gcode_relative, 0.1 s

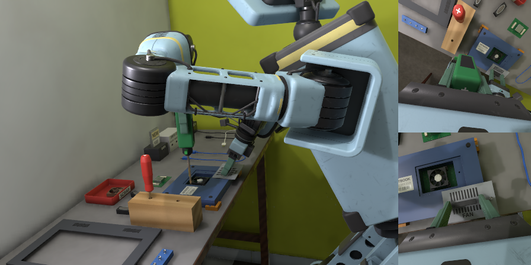R 391 -126 49, 50 -2 -87, 2 -100 4, 64. L 425 109 259, 0 1 -100, 27 -96 -1, 42. Base. Camera 7 1003 520, 38 -89 -27, -93 -37 -9

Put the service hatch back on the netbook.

T1 G91 G1 X0.0 Y0.0 Z0.0 A0.0 B0.0 C0.0 S23.7
T2 G91 G1 X0.0 Y0.0 Z0.0 A0.0 B0.0 C0.0 S31.8
